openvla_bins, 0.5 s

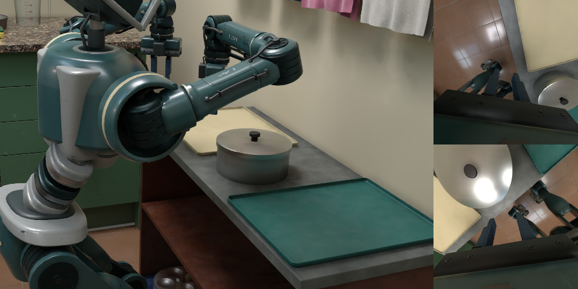R -6 -99 1659, -5 94 35, -10 34 -93, 44. L -163 -192 1844, -5 93 35, 99 9 -9, 27. Base. Camera 1441, 6 -94 -35

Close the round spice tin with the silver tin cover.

112 126 120 128 128 128 102 128 128 128 128 128 128 64 128 128 128
